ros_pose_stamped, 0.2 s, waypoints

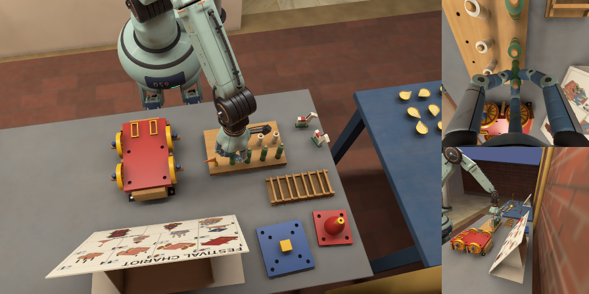R 435 186 100, -1 0 -100, 86 -50 -1, 12, tips 0 -14 146, 13 7 146, -12 7 147. Base. Camera 854 90 968, -45 7 -89, 16 99 -1
pose: {position: {x: 0.4351, y: 0.1859, z: 0.1001}, orientation: {x: -0.867, y: -0.498, z: 0.003, w: 0.002}}
gripper: {position: 0.0121}
thumb: {thumb_x: 0.0000, thumb_y: -0.0137, thumb_z: 0.1461}
index: {index_x: 0.0125, index_y: 0.0069, index_z: 0.1462}
middle: {middle_x: -0.0124, middle_y: 0.0071, middle_z: 0.1465}
base: {forward: 0.0000, left: 0.0000, turn_left: 0.000}

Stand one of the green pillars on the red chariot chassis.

pose: {position: {x: 0.4344, y: 0.1838, z: 0.1341}, orientation: {x: -0.867, y: -0.498, z: 0.003, w: 0.002}}
gripper: {position: 0.0003}
thumb: {thumb_x: 0.0000, thumb_y: 0.0042, thumb_z: 0.1358}
index: {index_x: -0.0108, index_y: -0.0058, index_z: 0.1299}
middle: {middle_x: 0.0111, middle_y: -0.0066, middle_z: 0.1301}
